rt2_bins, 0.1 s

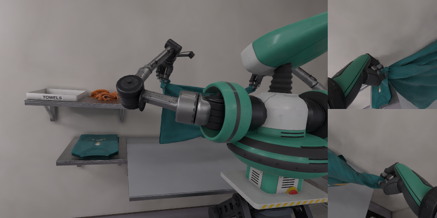R 495 -294 1326, 27 0 -96, 96 0 27, 0, tips 18 47 121, 22 61 125, 4 57 124, -13 54 122, -27 56 110. L 501 275 1323, 27 0 -96, -96 1 -27, 1, tips 16 -44 122, 18 -61 126, 3 -59 125, -12 -55 122, -28 -55 109. Base. Camera -476 514 1354, 95 -24 -19, -22 -97 9

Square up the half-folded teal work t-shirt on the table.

0 128 128 132 128 128 128 255 128 128 128 128 128 128 128 128 128 128 128 128 128 128 128 128 128 132 128 128 128 255 128 128 128 128 128 128 128 128 128 128 128 128 128 128 128 128 128 128
